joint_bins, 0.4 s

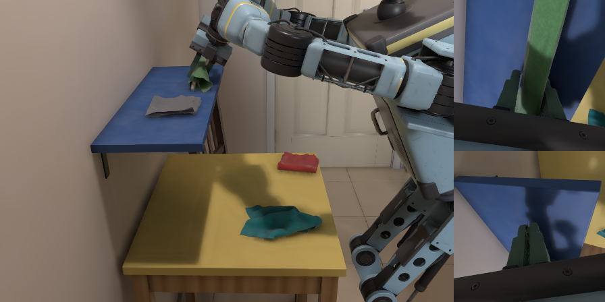R joints 113 47 -65 93 -94 76 -51, 624 -216 368, 48 38 -79, -85 0 -52, 4. L joints 129 1 -89 70 76 -81 -19, 623 -60 353, 52 -7 -85, -85 -3 -52, 27. Torso joints 428. Base. Camera 435 1187 715, 8 -90 -44, -100 -6 -5

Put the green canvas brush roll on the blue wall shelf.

131 126 123 132 117 134 151 9 129 126 130 120 130 128 121 107 128 128 128 128
